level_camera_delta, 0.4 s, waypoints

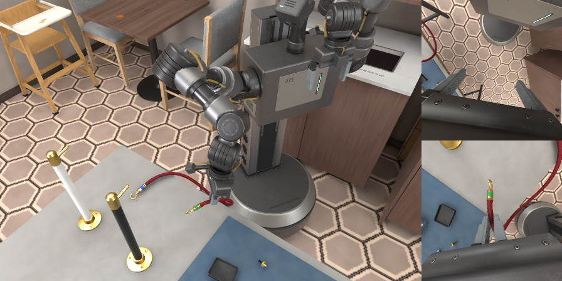R -25 844 570, -18 98 -5, -23 0 97, 11. L 339 610 840, 0 100 0, 94 0 35, 110. Camera 969, -3 72 70, 100 4 0

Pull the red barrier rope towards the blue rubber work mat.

R564522484501418500489 L499500500
